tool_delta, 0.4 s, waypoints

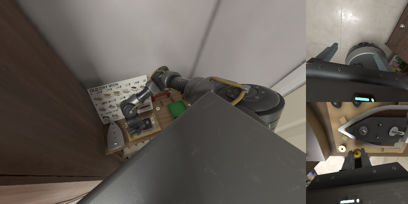R -107 749 258, 0 100 0, 83 0 56, 24. L -277 1038 -444, 0 100 0, -32 0 95, 110. Base. Head -40 55. Camera 1607, 0 82 57, 100 0 0

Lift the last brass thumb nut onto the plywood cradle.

R499500525500501522494 L500500500 B500500500
